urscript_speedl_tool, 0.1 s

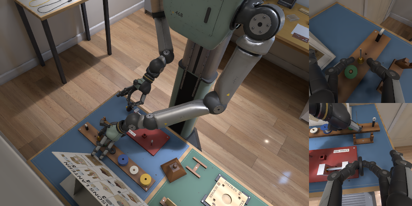R -31 956 713, -51 67 -54, -74 -2 67, 3, tips 0 -11 144, 23 78 145, 0 10 146, -23 86 142. L -174 1017 536, -70 71 0, 6 6 100, 29, tips 0 24 144, 23 -103 129, 0 -22 147, -23 -103 129. Base. Camera 1847, 8 79 60, 100 -9 0

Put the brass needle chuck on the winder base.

speedl(in_tool([0.001, -0.051, -0.005, 0.00, 0.00, 0.00]), a=5) # right
rq_move(255) # right
set_thumb([0.000, 0.000, 0.000]) # right
set_index([0.000, 0.000, 0.000]) # right
set_middle([0.000, 0.000, 0.000]) # right
set_ring([0.000, 0.000, 0.000]) # right
speedl(in_tool([0.000, 0.000, 0.000, 0.00, 0.00, 0.00]), a=5) # left
rq_move(195) # left
set_thumb([0.000, 0.000, 0.000]) # left
set_index([0.000, 0.000, 0.000]) # left
set_middle([0.000, 0.000, 0.000]) # left
set_ring([0.000, 0.000, 0.000]) # left
set_base([0.000, 0.000, 0.00])
